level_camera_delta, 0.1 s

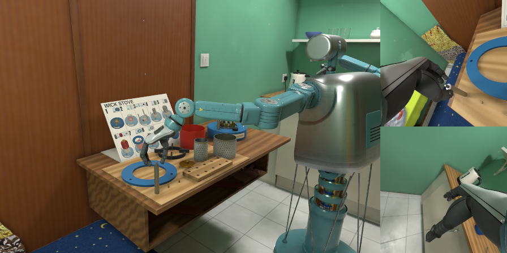R 888 254 1854, 0 100 0, -13 0 99, 96, tips 15 -12 123, 21 106 124, 4 106 125. L -117 400 898, 0 100 0, 98 0 22, 30, tips 15 -24 124, 21 -69 125, 4 -69 125. Base. Camera 538, 0 29 96, 100 -2 0

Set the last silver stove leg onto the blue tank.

R500500500 L500518500500500500496t500497500i500503500m500503500 B500500500
